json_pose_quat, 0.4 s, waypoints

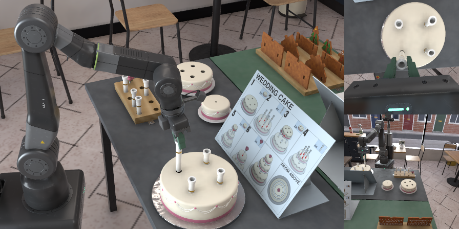R 495 -45 987, 16 5 -98, 31 -95 0, 24. Base. Camera 387 -1152 1913, 6 80 -60, 100 -7 0
{"arm": {"position": [0.495, -0.045, 0.987], "rotation": [0.014, -0.984, -0.157, -0.086], "gripper": 0.024}, "base": [0.000, 0.000, 0.000]}

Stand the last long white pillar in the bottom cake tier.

{"arm": {"position": [0.495, -0.045, 0.943], "rotation": [0.013, -0.984, -0.157, -0.086], "gripper": 0.019}}
